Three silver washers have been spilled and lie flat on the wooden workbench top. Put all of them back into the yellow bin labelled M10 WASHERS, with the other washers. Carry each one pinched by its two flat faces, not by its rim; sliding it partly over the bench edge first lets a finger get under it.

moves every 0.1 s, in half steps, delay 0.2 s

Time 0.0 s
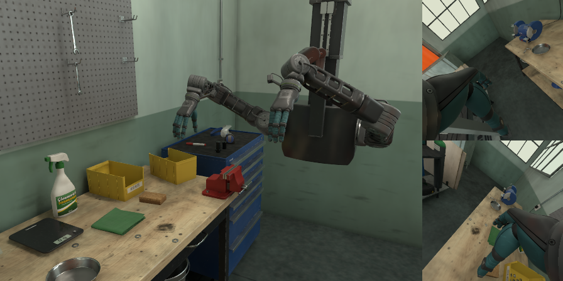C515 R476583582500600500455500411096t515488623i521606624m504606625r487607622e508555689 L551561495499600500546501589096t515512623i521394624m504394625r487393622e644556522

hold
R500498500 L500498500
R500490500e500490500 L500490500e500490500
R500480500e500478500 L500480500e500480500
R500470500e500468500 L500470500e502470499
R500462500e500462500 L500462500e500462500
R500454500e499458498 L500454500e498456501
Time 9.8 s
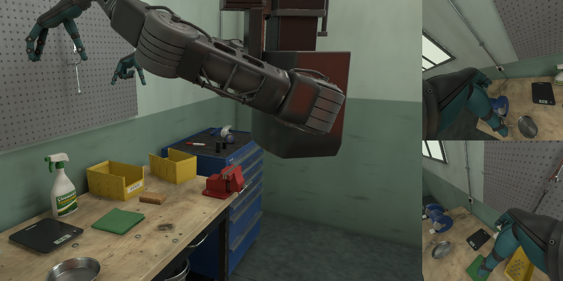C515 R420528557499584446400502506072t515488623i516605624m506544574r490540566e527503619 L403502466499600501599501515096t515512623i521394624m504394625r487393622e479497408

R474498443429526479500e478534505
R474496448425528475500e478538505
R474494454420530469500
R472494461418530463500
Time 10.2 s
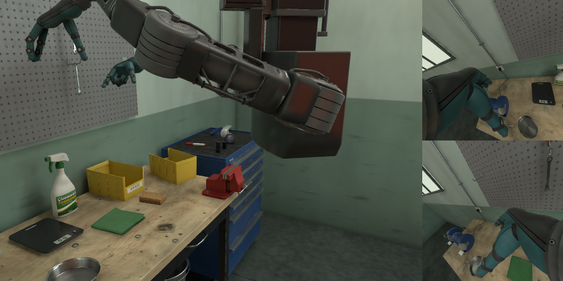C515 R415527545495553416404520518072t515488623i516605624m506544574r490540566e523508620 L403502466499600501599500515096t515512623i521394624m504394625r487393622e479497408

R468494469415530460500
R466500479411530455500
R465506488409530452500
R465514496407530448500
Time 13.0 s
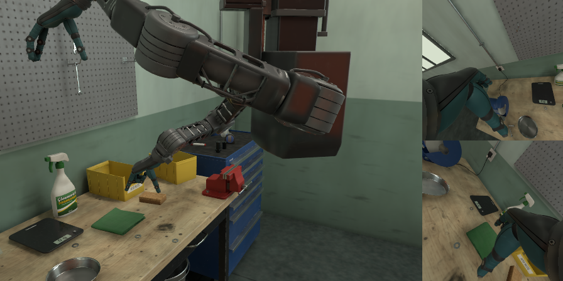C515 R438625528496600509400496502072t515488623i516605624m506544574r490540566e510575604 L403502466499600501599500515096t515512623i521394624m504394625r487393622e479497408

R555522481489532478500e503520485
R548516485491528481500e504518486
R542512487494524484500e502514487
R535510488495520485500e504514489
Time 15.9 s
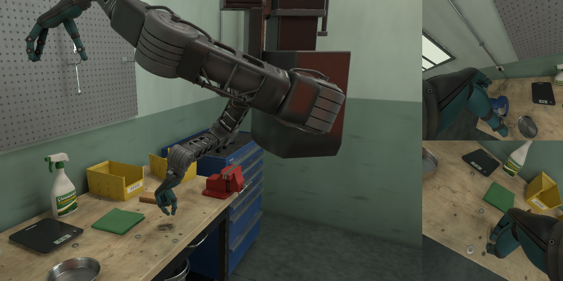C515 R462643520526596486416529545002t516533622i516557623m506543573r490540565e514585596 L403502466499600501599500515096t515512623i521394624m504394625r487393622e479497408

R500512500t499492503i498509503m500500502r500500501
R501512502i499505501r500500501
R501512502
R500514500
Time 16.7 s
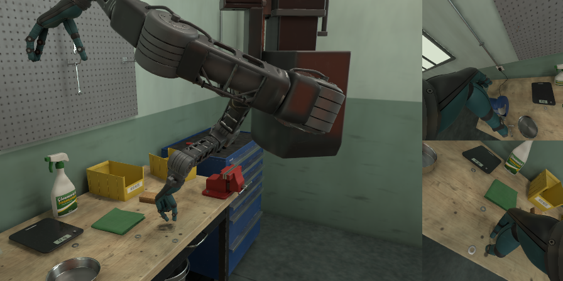C515 R463649520526596486416529545009t515529625i515564625m506543575r490540566e515586596 L403502466499600501599500515096t515512623i521394624m504394625r487393622e479497408

R500512500
hold
hold
hold
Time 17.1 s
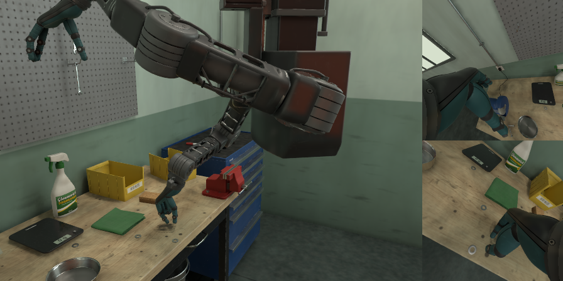C515 R463651520526596486416529545009t515529625i515564625m506543575r490540566e516586595 L403502466499600501599500515096t515512623i521394624m504394625r487393622e479497408

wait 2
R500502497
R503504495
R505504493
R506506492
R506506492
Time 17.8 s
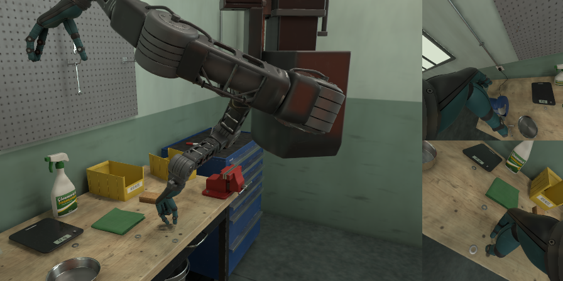C515 R463651519525596486416529545009t515529625i515564625m506543575r490540566e516587595 L403502466499600501599500515096t515512623i521394624m504394625r487393622e479497408

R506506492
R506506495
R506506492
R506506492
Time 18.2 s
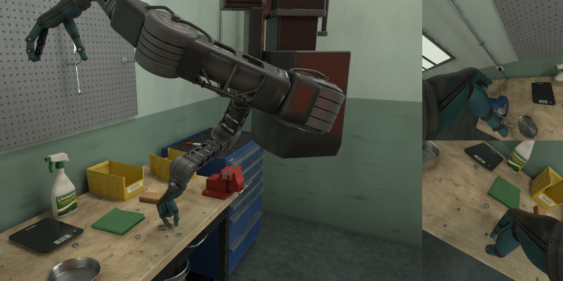C515 R464653517525596486416529545009t515529625i515564625m506543575r490540566e516588594 L403502466499600501599500515096t515512623i521394624m504394625r487393622e479497408

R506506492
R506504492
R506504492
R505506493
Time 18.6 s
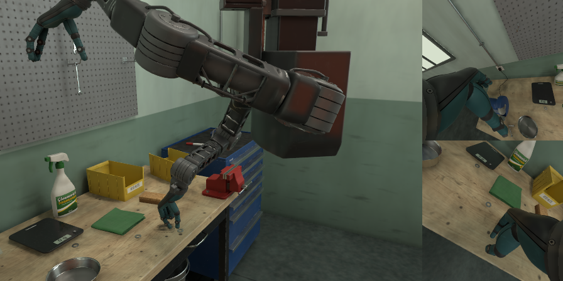C515 R466654516526596486416529545009t515529625i515564625m506543575r490540566e517589592 L403502466499600501599500515096t515512623i521394624m504394625r487393622e479497408

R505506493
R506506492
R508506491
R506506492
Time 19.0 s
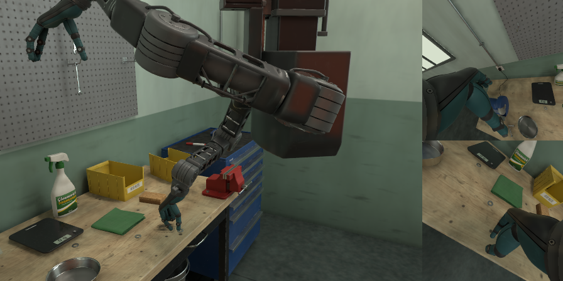C515 R467655514525596486416529545009t515529625i515564625m506543575r490540566e517590591 L403502466499600501599500515096t515512623i521394624m504394625r487393622e479497408

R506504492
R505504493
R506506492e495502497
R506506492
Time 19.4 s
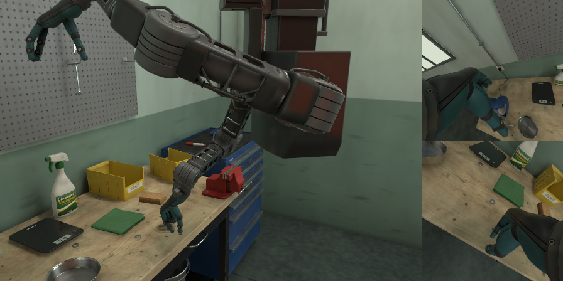C515 R468656512525596486416529545009t515529625i515564625m506543575r490540566e518591590 L403502466499600501599500515096t515512623i521394624m504394625r487393622e479497408

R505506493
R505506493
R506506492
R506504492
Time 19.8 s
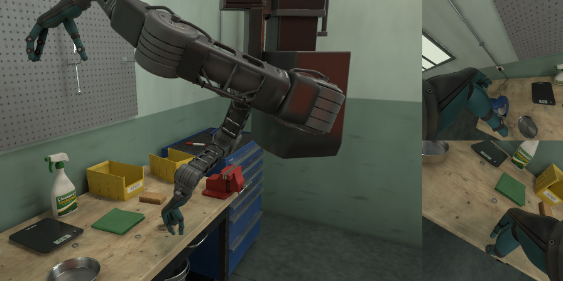C515 R469657511526596486416529545009t515529625i515564625m506543575r490540566e517592589 L403502466499600501599500515096t515512623i521394624m504394625r487393622e479497408

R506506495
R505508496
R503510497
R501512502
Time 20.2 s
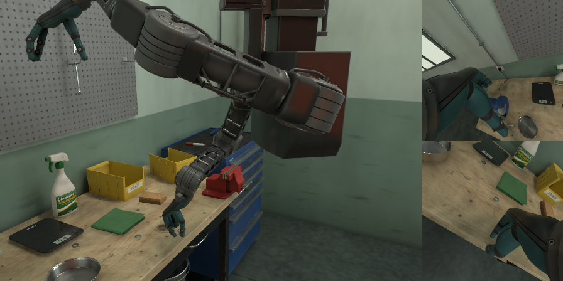C515 R471659509525596486416529545009t515529625i515564625m506543575r490540566e518593588 L403502466499600501599500515096t515512623i521394624m504394625r487393622e479497408

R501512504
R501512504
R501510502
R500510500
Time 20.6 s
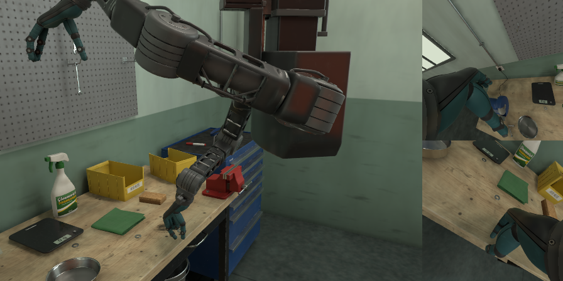C515 R471661510526596486416529545009t515529625i515564625m506543575r490540566e518593588 L403502466499600501599500515096t515512623i521394624m504394625r487393622e479497408

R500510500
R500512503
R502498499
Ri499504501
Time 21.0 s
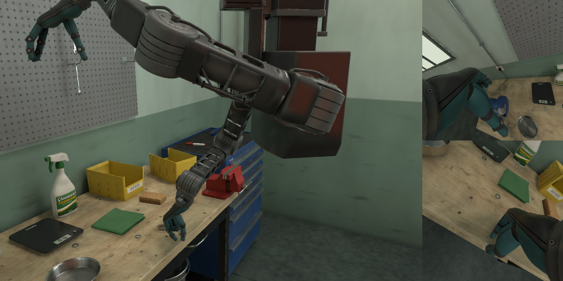C515 R471663510525596486415529545008t515529625i515562625m506543575r490540566e519593587 L403501466499600501599501515096t515512623i521394624m504394625r487393622e479497408

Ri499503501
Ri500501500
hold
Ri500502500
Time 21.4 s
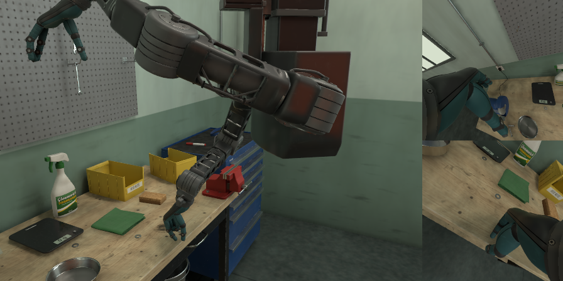C515 R471662510525596486416529545009t515529625i515563625m506543575r490540566e519593587 L403502466499600501599500515096t515512623i521394624m504394625r487393622e479497408

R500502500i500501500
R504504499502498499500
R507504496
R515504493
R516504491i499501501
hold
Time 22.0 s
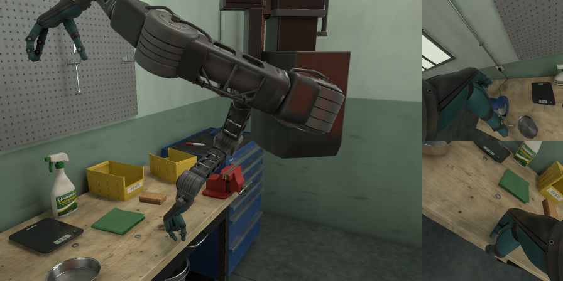C515 R471663510526596487415529544010t515529625i515564625m506543575r490540566e519594587 L403501466499600501599501515096t515512623i521394624m504394625r487393622e479497408

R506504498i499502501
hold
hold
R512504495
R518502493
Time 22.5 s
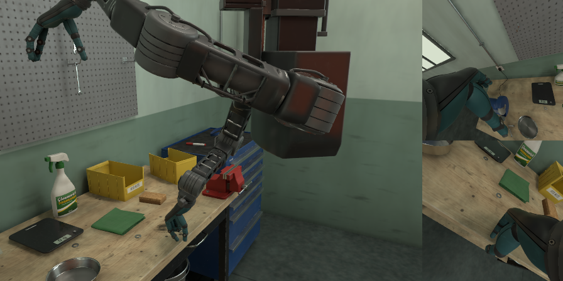C515 R473662509525596487415529544010t515529625i515564626m506543575r490540566e519594587 L403502466499600501599501515096t515512623i521394624m504394625r487393622e479497408

R518502493
R513502494
Ri500501500
hold
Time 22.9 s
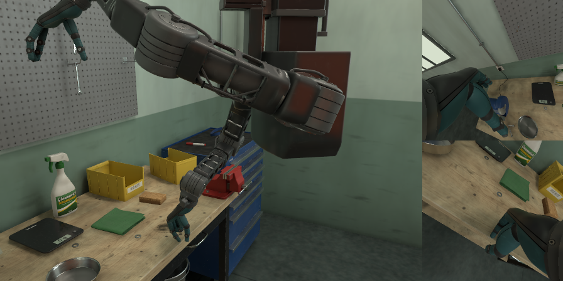C515 R475662508526596487415529544010t515529625i515565626m506543575r490540566e520594586 L403502466499600501599500515096t515512623i521394624m504394625r487393622e479497408

hold
hold
R503480503
R500458513500500500500
R490460546i500499500
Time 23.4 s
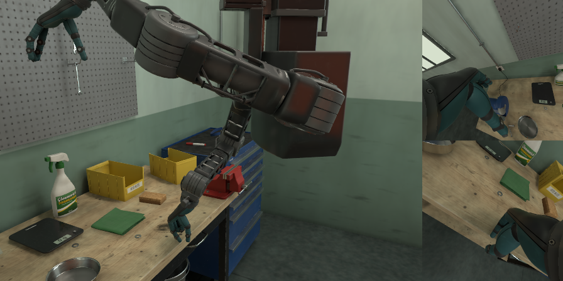C515 R475662507526596487415529544010t515529625i515565626m506543575r490540566e520595586 L403502466499600501599501515096t515512623i521394624m504394625r487393622e479497408

R481476579e499446567
R479490598e499432575
R478496593
R483500573
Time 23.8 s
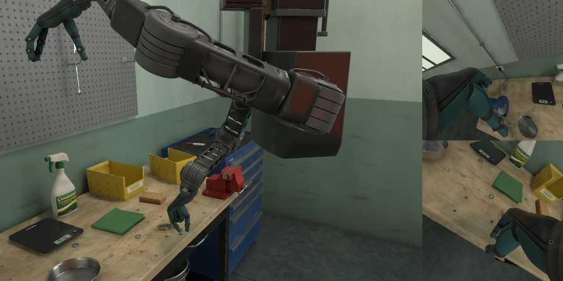C515 R474655517526596487415529544010t515529625i515564626m506543575r490540566e520588595 L403502466499600501599501515096t515512623i521394624m504394625r487393622e479497408

R489500552
R494500526
hold
hold
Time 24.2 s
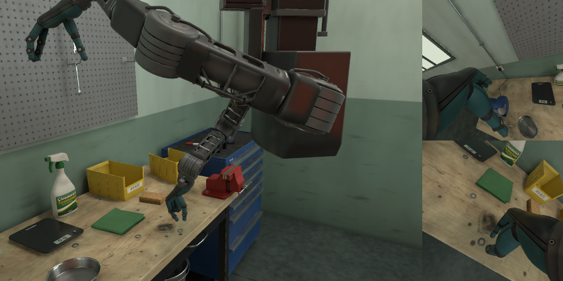C515 R470655534526596487415529544010t515529625i515564626m506543575r490540566e521575607 L403502466499600501599501515096t515512623i521394624m504394625r487393622e479497408

R498500501
R500502500
R507510486
R518520472
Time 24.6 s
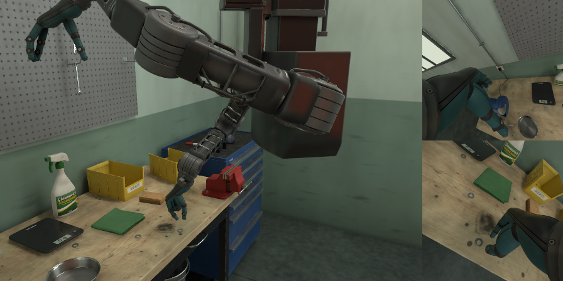C515 R470655534526596487415529544010t515529625i515564626m506543575r490540566e521575607 L403502466499600501599500515096t515512623i521394624m504394625r487393622e479497408

R521524466
R518524472
R510520484
R505518493
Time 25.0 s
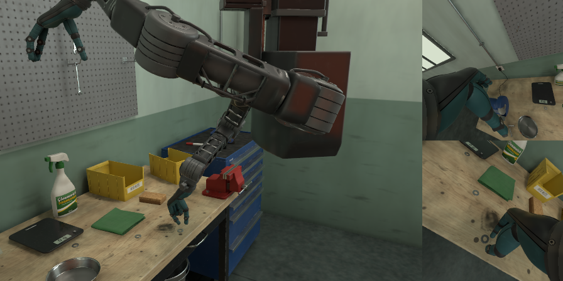C515 R473658529526596487415529544010t515529625i515564626m506543575r490540566e522580603 L403502466499600501599500515096t515512623i521394624m504394625r487393622e479497408

R500514500
R500512500
R502506499
R507504496i500501500
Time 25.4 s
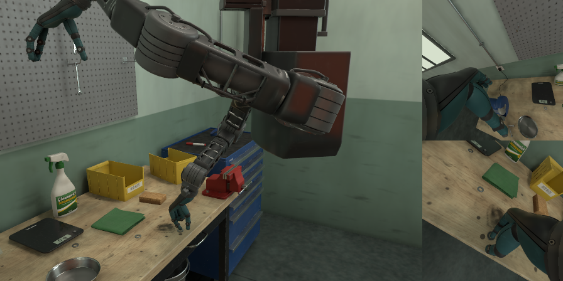C515 R474662527526596487415529545010t515529625i515564626m506543575r490540566e523583601 L403502466499600501599500515096t515512623i521394624m504394625r487393622e479497408

R519504489
R531504484
R535504483i499502500
R532504485
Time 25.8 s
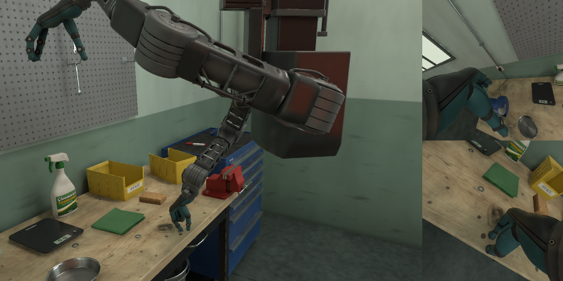C515 R476663526525596487415529545009t515529625i515563625m506543575r490540566e524584600 L403502466499600501599501515096t515512623i521394624m504394625r487393622e479497408

R521504490
hold
hold
R510502496
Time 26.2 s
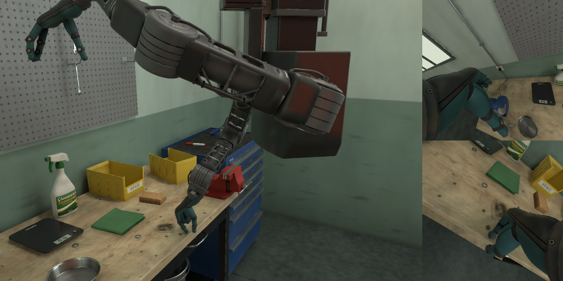C515 R480662523525596487415528545010t515529625i515564625m506543575r490540566e526585600 L403502466499600501599501515096t515512623i521394624m504394625r487393622e479497408

R513500494
R512500495
R507500496
hold
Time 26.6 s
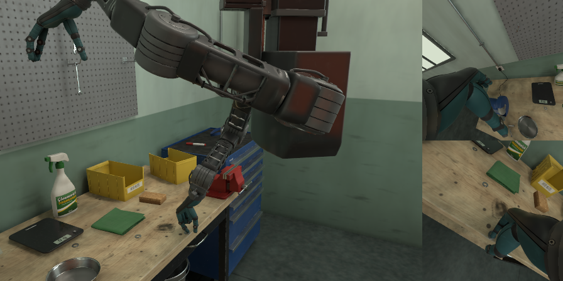C515 R482662523526596487415529544010t515529625i515564625m506543575r490540566e526585599 L403502466499600501599500515096t515512623i521394624m504394625r487393622e479497408

hold
hold
R506500498
R510500496
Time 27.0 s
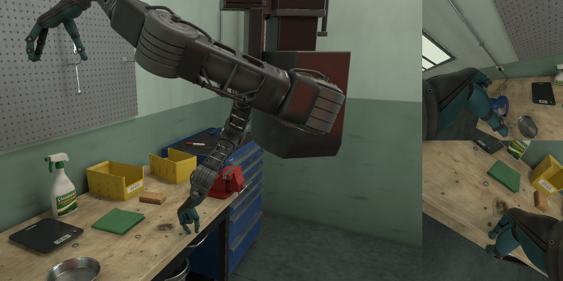C515 R482662522526596487415529545010t515529625i515565625m506543575r490540566e527585599 L403502466499600501599501515096t515512623i521394624m504394625r487393622e479497408

hold
R502500499
R499494498501500504500i500499500e494498502
R502486499504500507500
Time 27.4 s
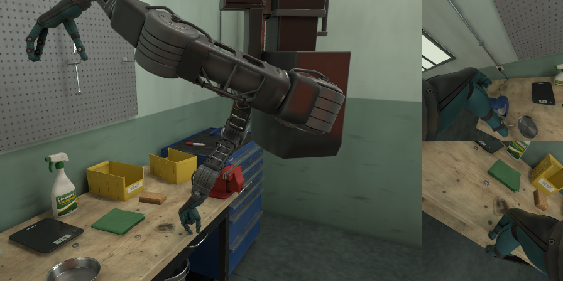C515 R484662522526596487415529545010t515529625i515565625m506543575r490540566e527585599 L403502466499600501599501515096t515512623i521394624m504394625r487393622e479497408

R502482499507500515500
R506484498513500521500
R507494496516500528500
R507504496516500531500
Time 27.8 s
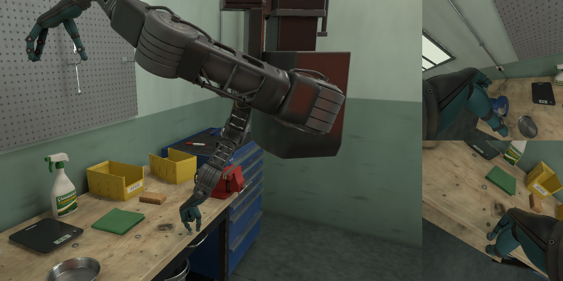C515 R484660522518598491413520546010t515529625i515564625m506543575r490540566e527585599 L403502466499600501599500515096t515512623i521394624m504394625r487393622e479497408

R507508496516500534500
R506508498517500532500
R506510498517500532500
R505510496519500534500
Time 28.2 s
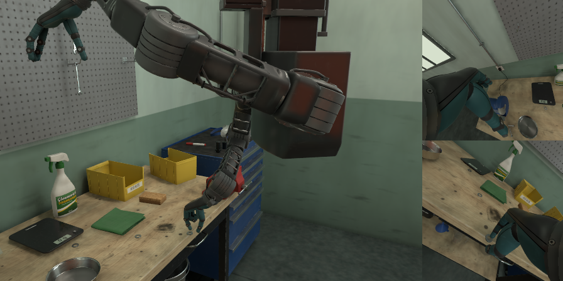C515 R484660522492600505412491546010t515529625i515564625m506543575r490540566e532591594 L403502466499600501599500515096t515512623i521394624m504394625r487393622e479497408

R506510498517500535500
R506510498516500534500e506520471
R504512499517500532500
R502512499517500532500
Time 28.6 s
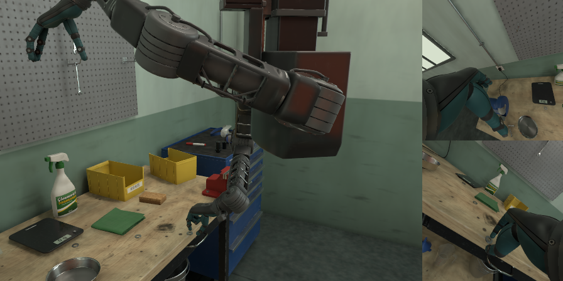C515 R484662522470594516417466544010t515529625i515564625m506543575r490540566e534594589 L403502466499600501599500515096t515512623i521394624m504394625r487393622e479497408

R502514499517500532500e517522462
R502514499517500532500e528522460
R502514499517500532500e533520456
R500514500517500532500e530518455
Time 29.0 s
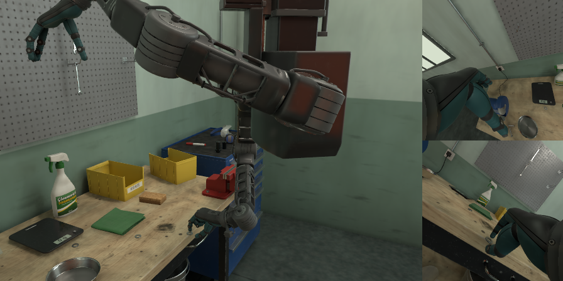C515 R484664522449581528428442538010t515529625i515564625m506543575r490540566e536599581 L403502466499600501599500515096t515512623i521394624m504394625r487393622e479497408

R494510505517500532500e525516455
R490508506516498531500e517514459
R487506506509498519500e512508474
R490502506502500506500e509502492
